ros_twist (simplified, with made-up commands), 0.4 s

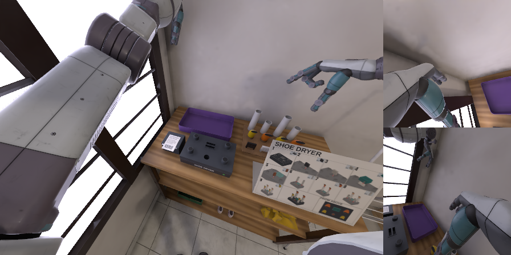R 548 -454 451, 21 28 -94, 93 25 28, 85, tips 21 -14 152, 22 129 153, 8 54 93. L 924 46 549, -26 22 -94, -96 -4 26, 119, tips 21 14 152, 30 -130 154, 6 -130 154. Base. Camera 132 -4 713, 69 -3 -72, -5 -100 0

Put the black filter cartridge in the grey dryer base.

right_twist: {linear: {x: -0.004, y: 0.007, z: -0.001}, angular: {x: 0.03, y: -0.03, z: 0.02}}
right_gripper: {position: 0.085}
right_thumb: {thumb_x: 0.000, thumb_y: 0.000, thumb_z: 0.000}
right_index: {index_x: 0.000, index_y: 0.000, index_z: 0.000}
right_middle: {middle_x: 0.000, middle_y: 0.000, middle_z: 0.000}
left_twist: {linear: {x: 0.000, y: 0.000, z: 0.000}, angular: {x: 0.00, y: 0.00, z: 0.00}}
left_gripper: {position: 0.119}
left_thumb: {thumb_x: 0.000, thumb_y: 0.000, thumb_z: 0.000}
left_index: {index_x: 0.000, index_y: 0.000, index_z: 0.000}
left_middle: {middle_x: 0.000, middle_y: 0.000, middle_z: 0.000}
cmd_vel: {linear: {x: 0.000, y: 0.000}, angular: {z: 0.000}}
